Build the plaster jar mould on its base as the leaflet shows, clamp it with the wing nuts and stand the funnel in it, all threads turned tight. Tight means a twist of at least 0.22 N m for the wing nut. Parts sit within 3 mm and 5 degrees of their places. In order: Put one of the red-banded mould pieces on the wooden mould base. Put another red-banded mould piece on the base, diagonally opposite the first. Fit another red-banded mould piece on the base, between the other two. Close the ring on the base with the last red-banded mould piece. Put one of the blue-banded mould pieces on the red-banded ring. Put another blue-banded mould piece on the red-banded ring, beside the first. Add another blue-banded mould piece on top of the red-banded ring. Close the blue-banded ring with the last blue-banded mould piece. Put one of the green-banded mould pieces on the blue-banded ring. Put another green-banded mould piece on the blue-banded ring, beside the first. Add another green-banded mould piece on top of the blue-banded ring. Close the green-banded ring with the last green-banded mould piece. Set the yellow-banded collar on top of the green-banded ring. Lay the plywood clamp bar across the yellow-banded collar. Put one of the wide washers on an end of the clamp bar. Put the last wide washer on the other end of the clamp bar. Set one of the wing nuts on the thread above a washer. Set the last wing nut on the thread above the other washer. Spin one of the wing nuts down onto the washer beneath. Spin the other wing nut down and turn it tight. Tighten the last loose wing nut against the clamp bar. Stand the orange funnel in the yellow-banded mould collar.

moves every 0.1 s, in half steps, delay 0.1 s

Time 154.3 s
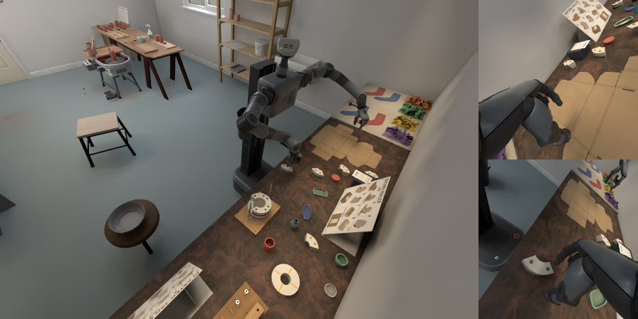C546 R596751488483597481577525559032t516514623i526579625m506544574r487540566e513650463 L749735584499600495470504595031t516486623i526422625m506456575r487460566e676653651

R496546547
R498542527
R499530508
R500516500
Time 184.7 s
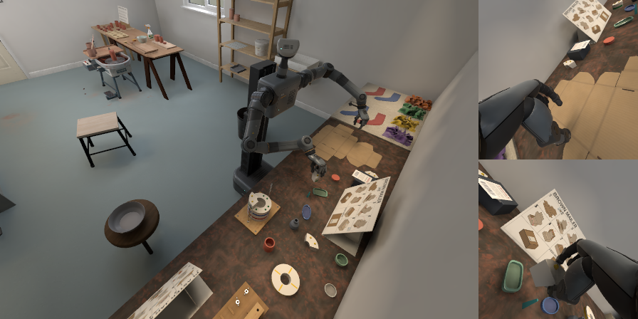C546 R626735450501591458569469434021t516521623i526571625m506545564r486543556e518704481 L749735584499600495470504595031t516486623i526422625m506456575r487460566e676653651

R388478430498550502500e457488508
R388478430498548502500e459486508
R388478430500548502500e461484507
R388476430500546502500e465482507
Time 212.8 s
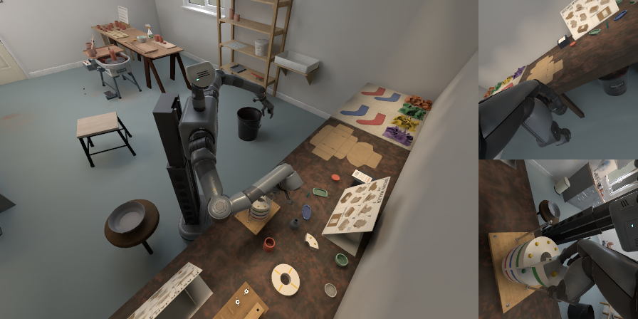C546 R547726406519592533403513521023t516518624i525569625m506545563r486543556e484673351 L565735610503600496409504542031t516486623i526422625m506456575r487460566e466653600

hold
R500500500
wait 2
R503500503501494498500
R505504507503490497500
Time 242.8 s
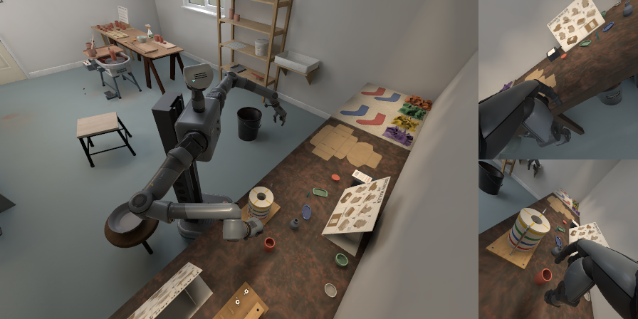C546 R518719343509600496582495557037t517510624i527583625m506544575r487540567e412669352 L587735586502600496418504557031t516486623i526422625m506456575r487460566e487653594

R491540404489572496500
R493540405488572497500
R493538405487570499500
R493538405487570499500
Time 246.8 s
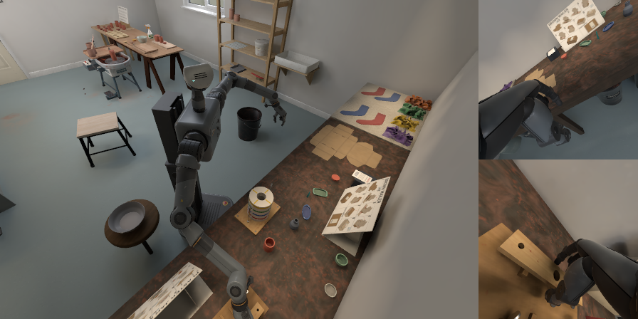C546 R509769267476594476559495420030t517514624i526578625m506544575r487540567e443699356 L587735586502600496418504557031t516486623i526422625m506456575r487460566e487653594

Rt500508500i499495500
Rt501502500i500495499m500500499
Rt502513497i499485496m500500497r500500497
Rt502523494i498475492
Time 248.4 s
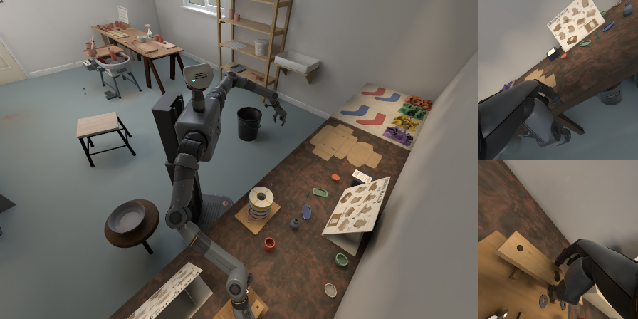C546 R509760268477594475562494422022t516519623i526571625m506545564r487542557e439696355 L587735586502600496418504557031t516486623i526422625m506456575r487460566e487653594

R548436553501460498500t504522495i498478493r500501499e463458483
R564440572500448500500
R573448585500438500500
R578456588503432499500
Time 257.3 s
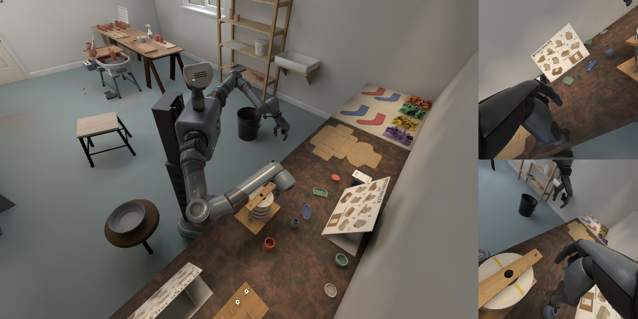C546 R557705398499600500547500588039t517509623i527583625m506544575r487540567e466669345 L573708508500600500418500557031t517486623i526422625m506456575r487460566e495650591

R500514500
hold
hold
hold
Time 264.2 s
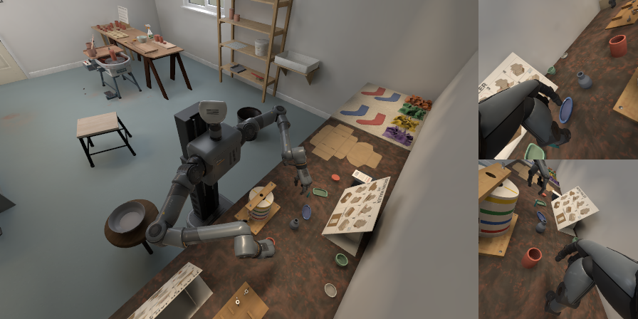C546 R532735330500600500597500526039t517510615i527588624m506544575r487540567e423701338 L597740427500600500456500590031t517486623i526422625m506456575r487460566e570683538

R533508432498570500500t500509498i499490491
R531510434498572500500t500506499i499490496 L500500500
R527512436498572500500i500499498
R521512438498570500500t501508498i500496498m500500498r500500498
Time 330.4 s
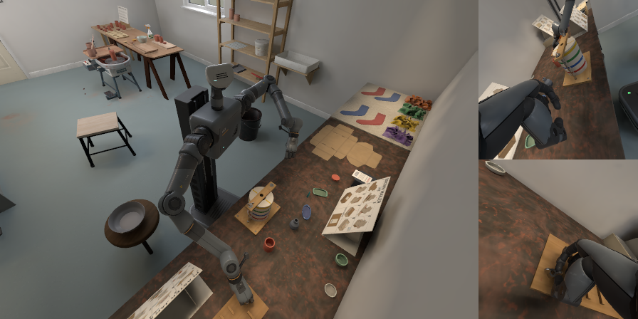C546 R512776300500600499555499417000t517535608i525555609m506544575r487540567e434680360 L583727481500600500515500599007t518470608i525437609m506456575r487460566e552651580

Rt500501500i500500499
Rt501501499i500498499m500500499r500500499
Rt501502498i500497498m500500497r500500497
Rt501503498
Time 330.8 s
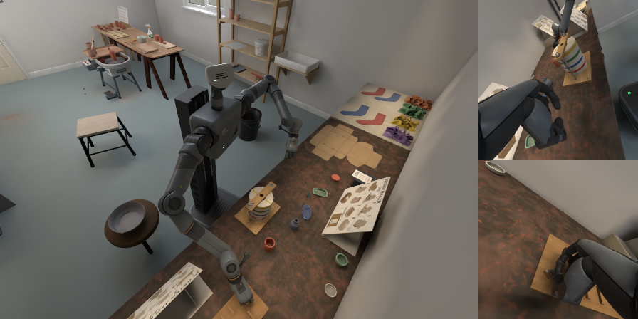C546 R512776300500600499555499417000t517536608i524553609m506544575r487540567e434680360 L583727481500600500515500599007t518470608i525437609m506456575r487460566e552651580

R500494500t500503499i500497498m500500497r500500497
R500488500m500500497r500500497
R500484500m500500497r500500497
R499484502t500502500i500498499m500500497r500500497
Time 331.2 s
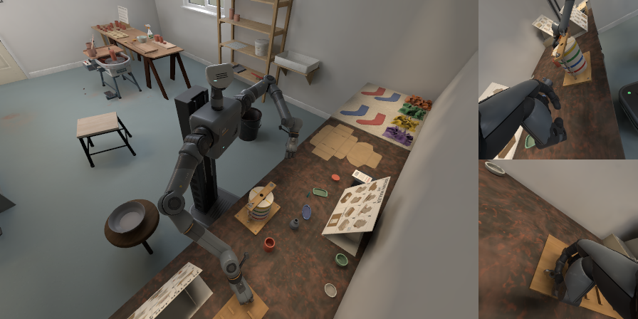C546 R512775299500600499555499417000t517537607i524552609m506544571r487540563e433679360 L583727481500600500515500599007t518470608i525437609m506456575r487460566e552651580

R500488500r500501498
hold
Rr500501500
hold
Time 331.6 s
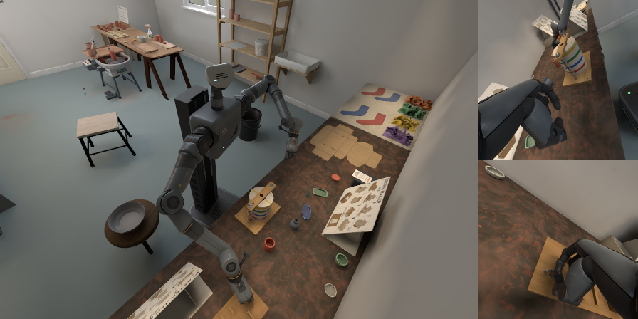C546 R512773299500600499555499417000t517537608i524552609m506544568r487541560e433677359 L583727481500600500515500599007t518470608i525437609m506456575r487460566e552651580

R500498500
R499486502
R499472502
R499460502500498500500
R503448504503494499500
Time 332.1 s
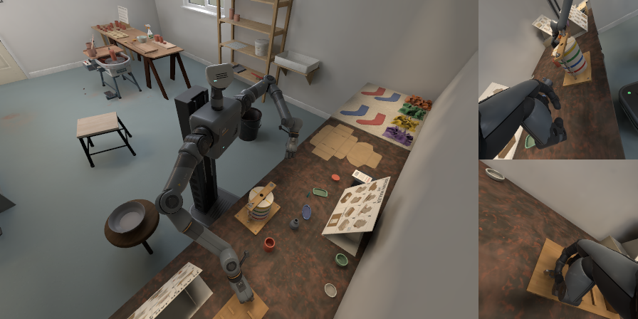C546 R512770300500600499555499417000t517537608i524552609m506544568r487542560e432675359 L583727481500600500515500599007t518470608i525437609m506456575r487460566e552651580

R512432516501486498500
R526422532500476500500
R543422555500468500500
R560426578500460500500
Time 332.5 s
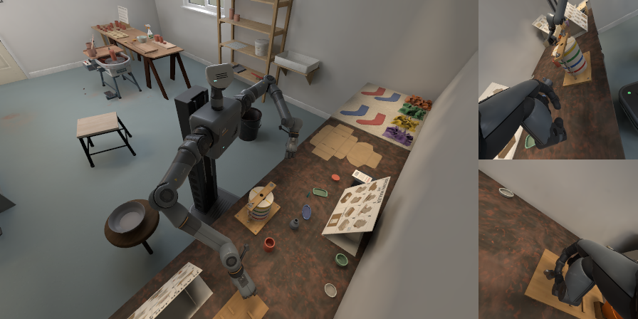C546 R514758302501600499561499421000t517537608i524552609m506544568r487542560e429663358 L583727481500600500515500599007t518470608i525437609m506456575r487460566e552651580

R571436591500452500500t501502499i500497499
R574448595501446498500t501503498i500496498e514468496
R575456600502442496500m500500499r500500499e519478494
R572458603502440496500t501504498m500500498e522488494
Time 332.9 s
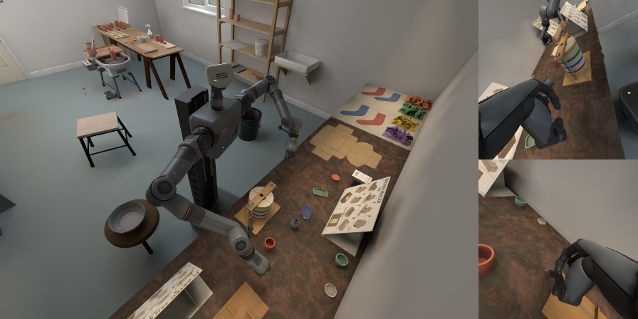C546 R528743319501600499583498445000t517537608i524552609m506544568r487542560e430654357 L583727481500600500515500599007t518470608i525437609m506456575r487460566e552651580

R566460609501438498500r500500498e524492493
R562458611501436498500i500496498e530494491
R553458615502436496500m500501499r500501499
R547458619504436497500
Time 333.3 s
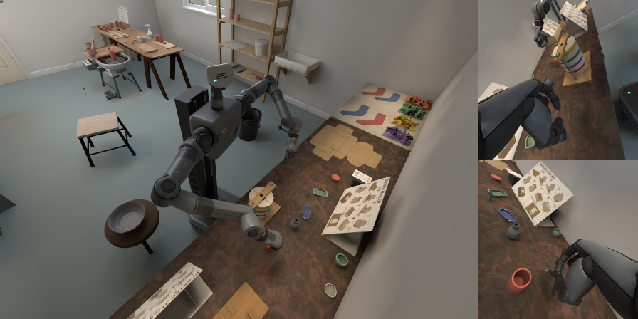C546 R544732345504600501600496493000t517537607i524552609m506544566r487542559e436652356 L583727481500600500515500599007t518470608i525437609m506456575r487460566e552651580

R539460621503436499500
R533458623503438499500
R525458625503442499500
R518458626503446499500e547512494
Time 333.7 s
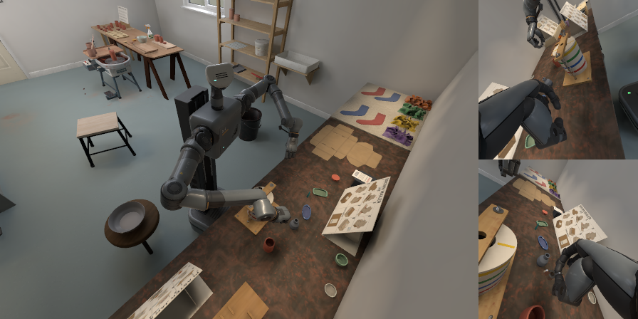C546 R553723371504600504592495540000t517537607i524552609m506545566r487542558e443654354 L583727481500600500515500599007t518470608i525437609m506456575r487460566e552651580

R509460626503452499500e549508494
R504464623504458500500
R503470608504466500500
R503476595502474501500
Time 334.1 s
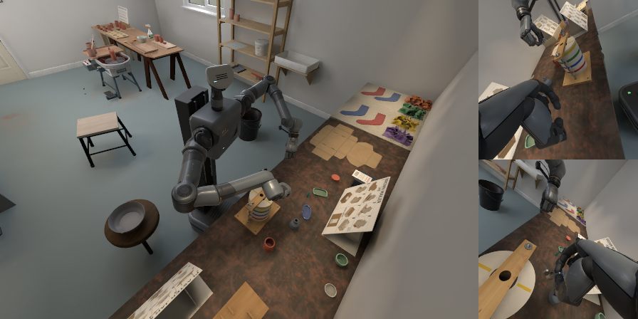C546 R556715398503600507571493570000t517537607i524552609m506545565r487542558e454657353 L583728481500600500515500599007t518470608i525437609m506456575r487460566e552652580

R502486581500486500500t501504499
R500496571500494500500t501503499i500497498m500499501r500499501
R501510557m500499502r500499502
R500526541
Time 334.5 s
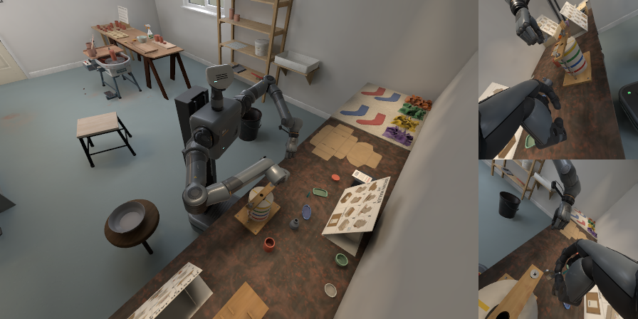C546 R556711417502600507561493579000t517537608i524552609m506545566r487542558e463660354 L583727481500600500515500599007t518470608i525437609m506456575r487460566e552652580

R500532521m500500502
R499530506
R500518500
hold
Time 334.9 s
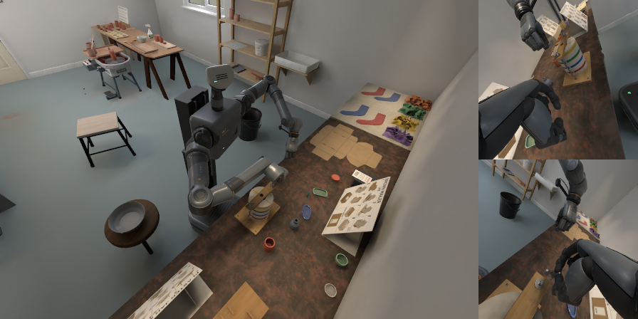C546 R556717423502600508561493579000t517537608i524552609m506544568r487541560e465664354 L583727481500600500515500599007t518470608i525437609m506456575r487460566e552652580

hold
hold
R498510499
R496520498
R496524498
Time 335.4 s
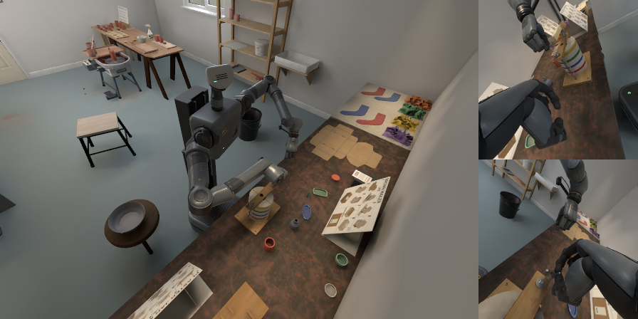C546 R556719423502600508561493579000t517537608i524552609m506544568r487541560e465664354 L583727481500600500515500599007t518470608i525437609m506456575r487460566e552652580

R496524498
R500518500
R504512502
R504508502e506496501
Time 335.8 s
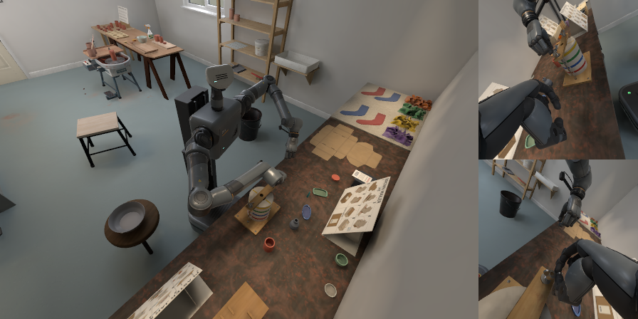C546 R556724423502600508561493579000t517537608i524552609m506544568r487541560e465667355 L583727481500600500515500599007t518470608i525437609m506456575r487460566e552652580

Re502498501
R499502497
hold
R498502499
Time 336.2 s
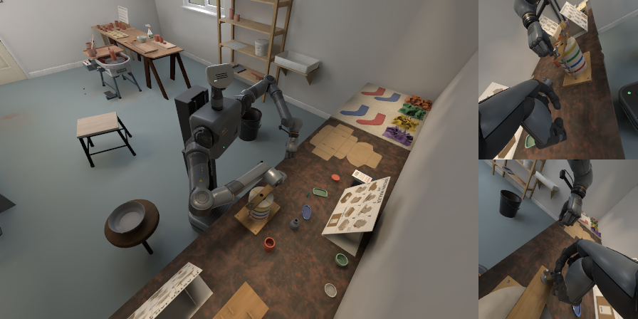C546 R556725423502600508561493579000t517537608i524552609m506544568r487541560e465667355 L583727481500600500515500599007t518470608i525437609m506456575r487460566e552651580

R498502504
R497502501
R496502498
hold
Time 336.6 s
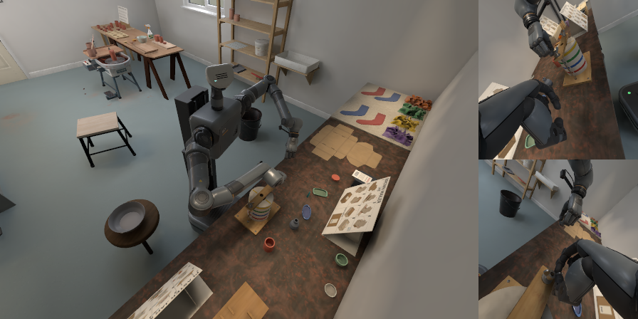C546 R556725423502600508561493579000t517537607i524552609m506544568r487541560e465667355 L583727481500600500515500599007t518470608i525437609m506456575r487460566e552651580

hold
Rr500500501
Ri500496498
R497502501t501503499m500500499r500500499
Rt501504499m500500498
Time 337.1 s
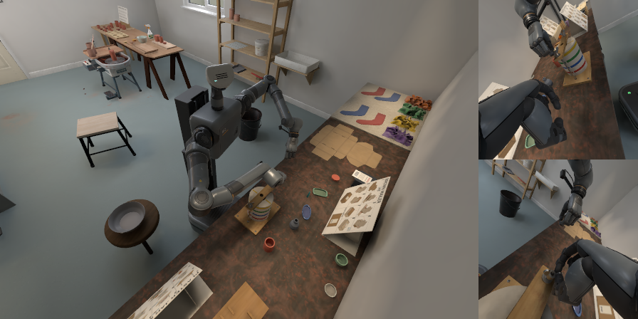C546 R556725423502600508561492579000t517537607i524552609m506544568r487541561e465667355 L583727482500600500515500599007t518470608i525437609m506456575r487460566e552651580

Rr500500498
R498498499i500495497m500500498
R497494501r500501499
R497490501
R500486500t501503499i500496498
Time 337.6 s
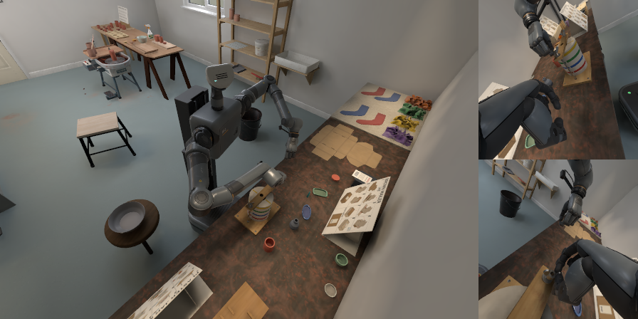C546 R556725423502600508561493579000t517537608i524552609m506544566r487542559e465667355 L583727481500600500515500599007t518470608i525437609m506456575r487460566e552651580

R502488501t501502499i500497498m500500501r500500501
R504492502m500500502r500499502
hold
Rm500500502
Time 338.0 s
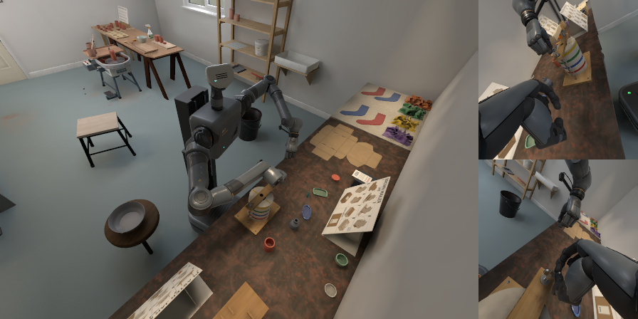C546 R556722423502600508561493579000t517537608i524552609m506544567r487542559e465666355 L583727481500600500515500599007t518470608i525437609m506456575r487460566e552651580

hold
hold
R498506499
R499510497
R503510499
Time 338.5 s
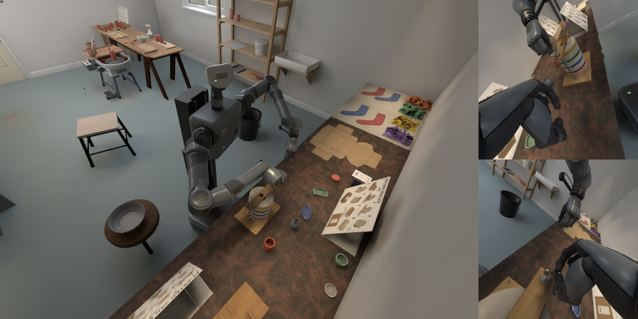C546 R556723423502600508561493579000t517537608i524552609m506544568r487541560e465666355 L583727481500600500515500599007t518470608i525437609m506456575r487460566e552651580

R504510502
R503508504
R501504503
R498502499
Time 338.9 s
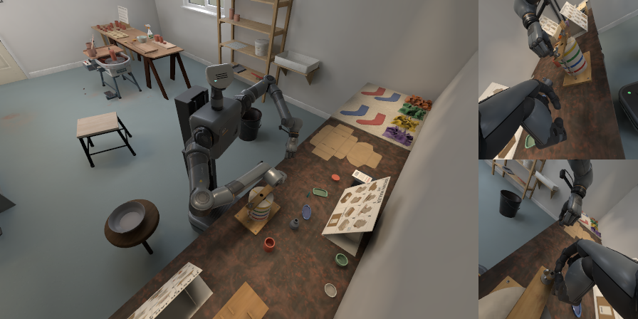C546 R557725423502600508561493579000t517537608i524552609m506544568r487541560e466667355 L583727481500600500515500599007t518470608i525437609m506456575r487460566e552651580

R497502496
R498502499
R499502502
hold
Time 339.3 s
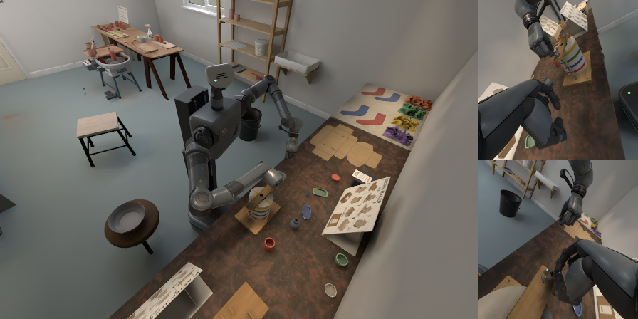C546 R556726423502600508561493579000t517537608i524552609m506544568r487541560e466667355 L583727481500600500515500599007t518470608i525437609m506456575r487460566e552651580

R498500499
hold
R498502499
hold
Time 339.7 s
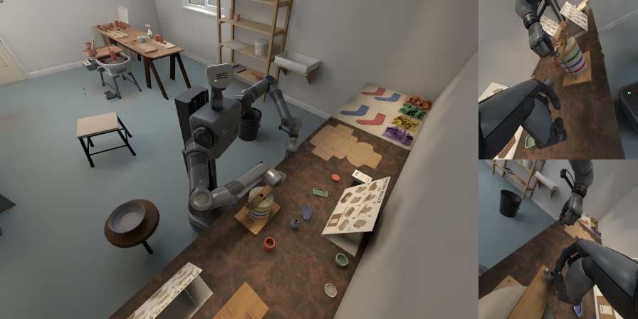C546 R556726423502600508561493579000t517537608i524552609m506544568r487541560e465667355 L583727481500600500515500599007t518470608i525437609m506456575r487460566e552651580

hold
hold
hold
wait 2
R497500501
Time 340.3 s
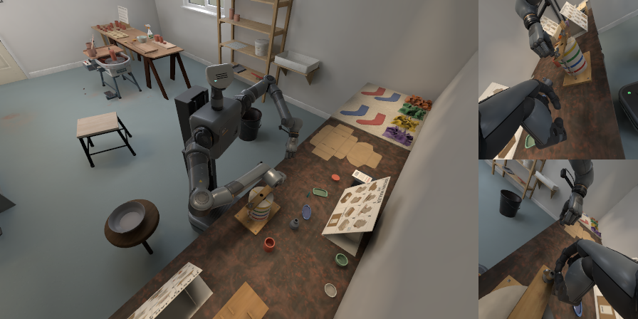C546 R556726423502600508561493579000t517537608i524552609m506544568r487541560e465668355 L583727481500600500515500599007t518470608i525437609m506456575r487460566e552651580

hold
hold
hold
R499502502i500496498r500500501
R497504501t501503499
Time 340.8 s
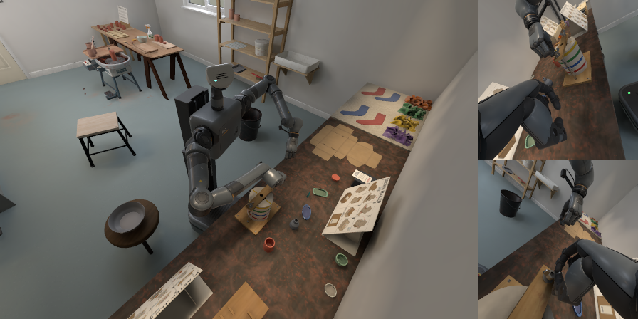C546 R556726423502600508561493579000t517537608i524552609m506544568r487541560e465668355 L583727481500600500515500599007t518470608i525437609m506456575r487460566e552651580

R498504499m500500499r500500499
R498504499i500495497m500500498
R497504501t501503498r500501498
Rm500500498
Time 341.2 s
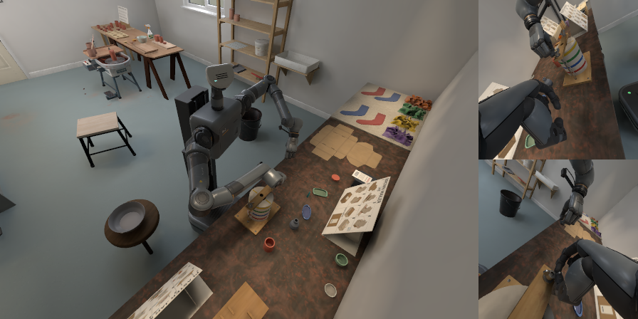C546 R556727423502600508561493579000t517537608i524552609m506544567r487541560e465668355 L583727481500600500515500599007t518470608i525437609m506456575r487460566e552651580

hold
Rt501504499r500500499
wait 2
Lt499503504i500496506
Lt499514512i501483514
Lt499527515i502468515
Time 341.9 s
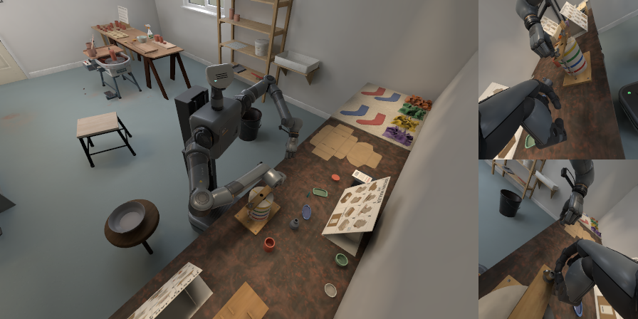C546 R556727423502600508561493579000t517537607i524552609m506544566r487542558e465668355 L583727481500600500515500599008t517471609i525436611m506456575r487460566e552651580

Lt500536509i503468508
Lt501527503i502477500
hold
Lt500506499
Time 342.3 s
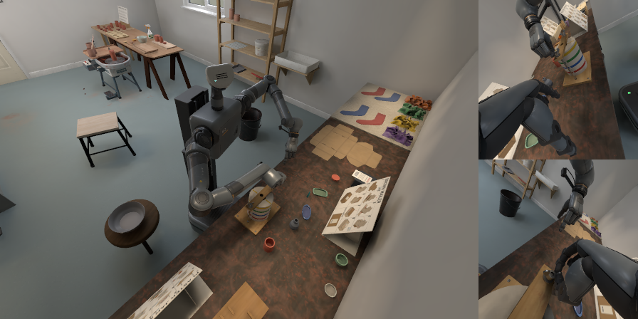C546 R556727423502600508561493579000t517537607i524552609m506544566r487542558e465668355 L583727481500600500515500599066t517509623i529397624m506456575r487460566e552651580

hold
Li500499500
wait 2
Rt501503499i500496498
Rt500501500i500499500
Rt500499500i500501500
Rt500498500
Rt500497500i500502500
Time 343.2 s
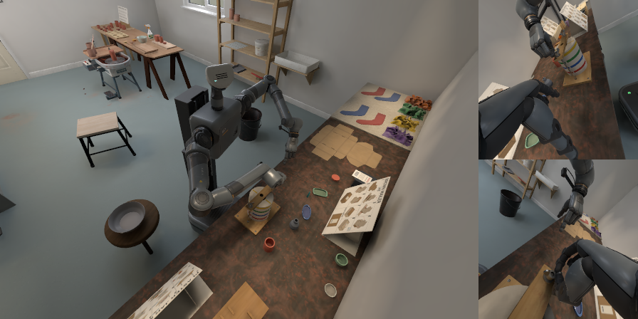C546 R556727423502600508561493579000t517537607i524553609m506544566r487542558e465668355 L583727481500600500515500599071t517513622i529395624m506456575r487460566e552651580

Rt500497500i500503500
Rt501493501i501508500m500500501r500500501
Rt501492501i501508500m500500505r500499505
R500500500m500500506r500498506
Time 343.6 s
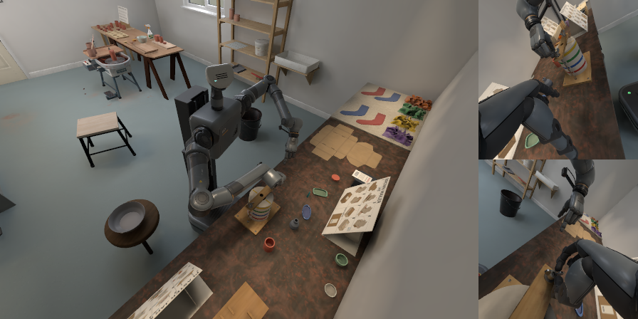C546 R556727423502600508561493579001t517533607i525557609m506544566r487542558e465668355 L583727481500600500515500599071t517513622i529395624m506456575r487460566e552651580

Rt500499500m500500506r500499505
Rt500502500m500500504r500499504
Rm500500503
hold
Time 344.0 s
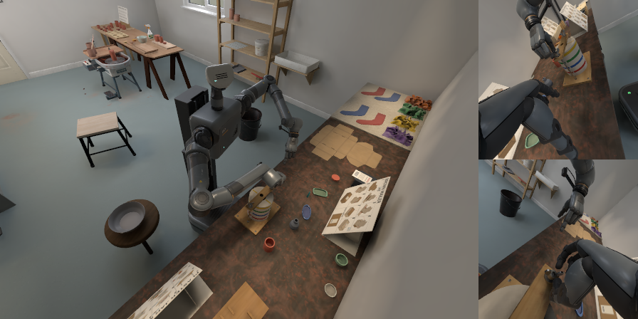C546 R556727423502600508561493579008t517529608i525563609m506544574r487540566e465668355 L583727481500600500515500599071t517513622i529395624m506456575r487460566e552651580

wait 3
L500498500t500494502i500503501
L498488499t500489502i499508501
R500498500 L497474496500502500500t500486501i499512501
R500488500 L492458482500506500500t500488500i499510500
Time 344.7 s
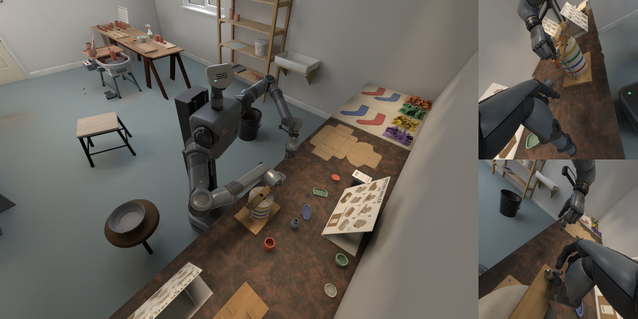C546 R556727423502600508561493579007t517530608i525563609m506544574r487540566e465668355 L583726481500600500516500599059t517504624i528402626m506456575r487460566e552651580

R498476499 L482446463500512500500t500491499i500506498
R497462496 L467448434500516500500t500489500i499506499
R496452491500502500500e489470494 L455460407500520500500t500493500i499510500
R487456470500506500500e468462492 L449468393500524500500t500494500i500505500
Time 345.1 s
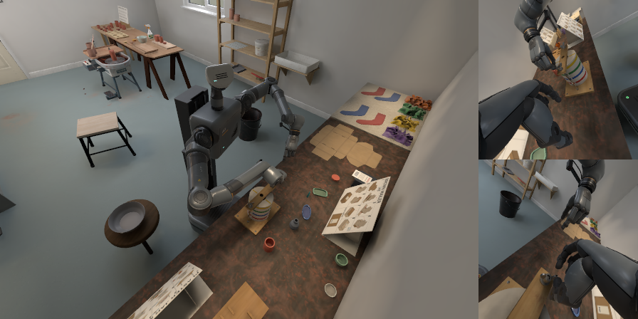C546 R556722423502600508561492579007t517530608i525563609m506544574r487540566e465666354 L579716473500600500523500597042t517493623i527411625m506456575r487460566e555653577

R474464443500512500500e447454494 L448472390499526502500i500505500
R459480416499516502500 L447472392499524502500t500501500i500501500
R449492397497522501500 L448476399498520499500t500497500i500506500m500500498r500500499
R446500389497526501500 L456488417498514499500t500502500i500501500m500499500r500500501
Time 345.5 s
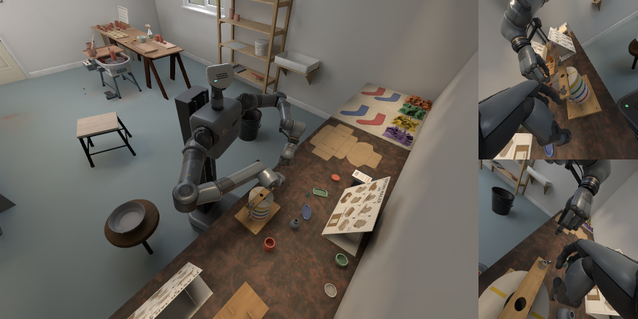C546 R549714408503600506569493572007t517530608i525563609m506544575r487540566e453656353 L567709447500600500543500590034t517488624i527419625m506456575r487460566e570669558

R447504387496528503500 L466504434498510499500t500497500i500504500m500500499r500500499
R446506389498528504500 L480528457t499500500i500499500m500500501r500500501e510516456
R448506390496530503500 L491548479t500499500
R449506388496530503500 L497544494i500499500
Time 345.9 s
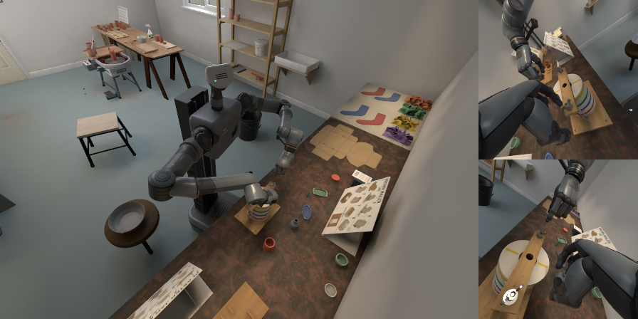C546 R537715383503600504583495556007t517530608i525563609m506544575r487540566e434643358 L560712434500600500548500587031t517486624i526422625m506456574r487460566e576674542

R447504387496528503500 L498532499
R447504387496526503500 L499516502500500500500
R450508391498524504500
R454514400499520502500 L500500500
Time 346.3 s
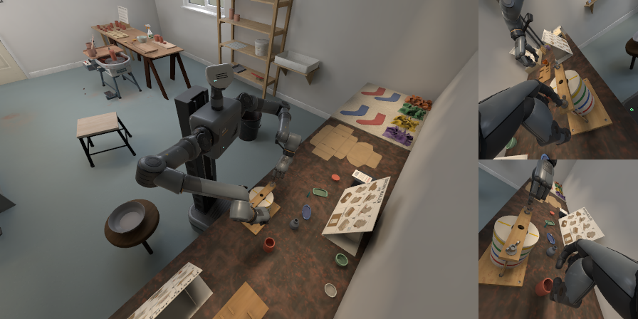C546 R525717358502600501593498537007t517530608i525563609m506544575r487540566e424633364 L560718433500600500548500588031t517486624i526421625m506456575r487460567e575677542

R460522415499514502500
R471532436499508502500
R480540457499504502500
R488538475
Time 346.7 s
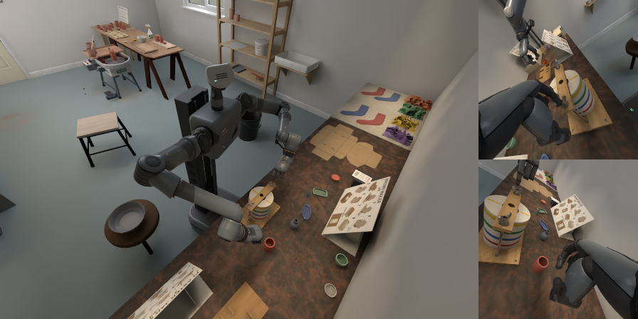C546 R518721342501600501596499529007t517530608i525563609m506544575r487540566e423632365 L560718433500600500548500588031t517486624i526421625m506456575r487460567e575677542

R495528488
R499514497
hold
hold
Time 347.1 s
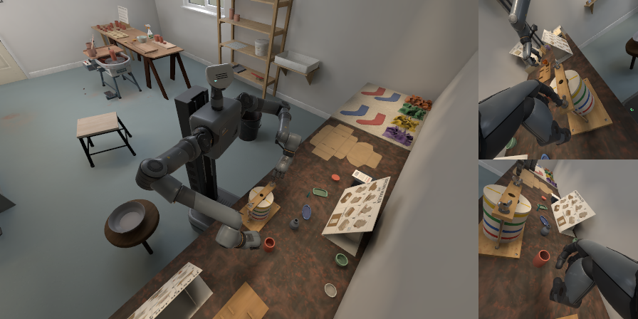C546 R516728338500600501596500528007t517530608i525563609m506544575r487540566e425635363 L560718433500600500548500588031t517486624i526421625m506456575r487460567e575677542

hold
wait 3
R502498501
hold
hold
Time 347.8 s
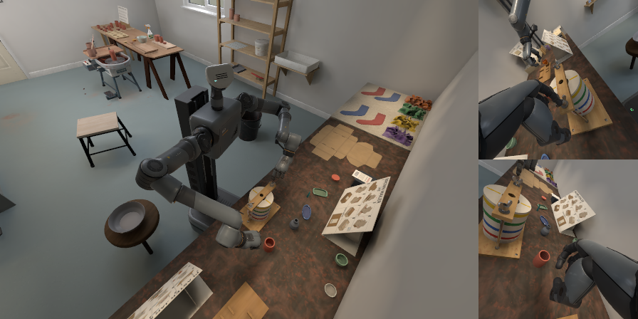C546 R516728339500600500596500528007t517530608i525563609m506544575r487540566e425635363 L560718433500600500548500588031t517486624i526421625m506456575r487460567e575677542

hold
L505506503
R500500500 L508512507
L506520506
L504522500
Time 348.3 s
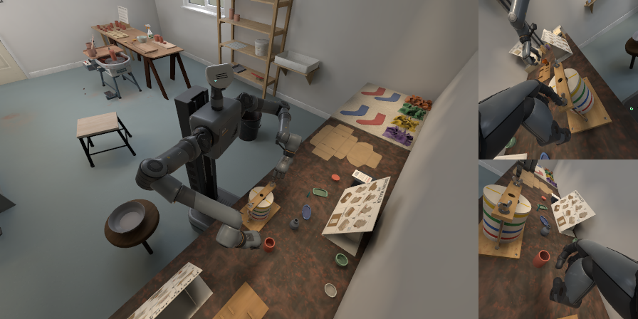C546 R516728339500600500596500528007t517530608i525563609m506544575r487540566e425635363 L561720434500600500548500588031t517486624i526421625m506456575r487460567e574677543

L509516484
L512506470
L501500464
L490502465
